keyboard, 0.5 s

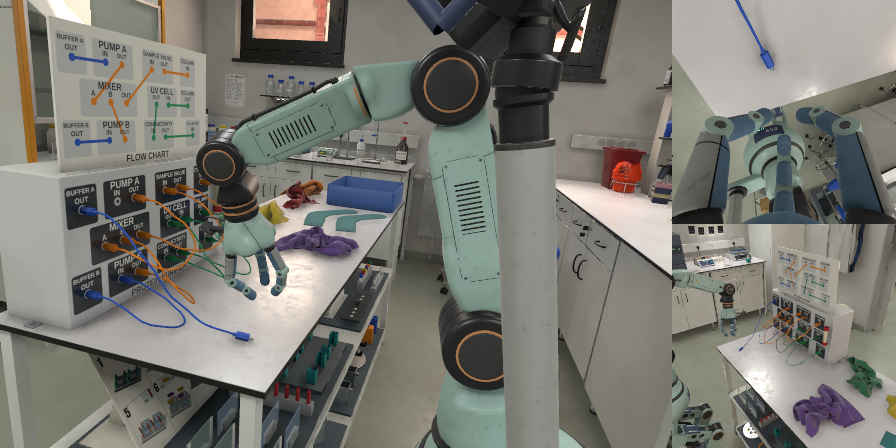R -107 325 747, 23 95 22, 79 -32 52, 32, tips 0 -24 147, 21 12 147, -21 12 147. Base. Camera 455, 2 25 97, 100 -8 0

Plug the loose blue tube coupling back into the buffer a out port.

> a27 f71 w20 i6 e14 l21
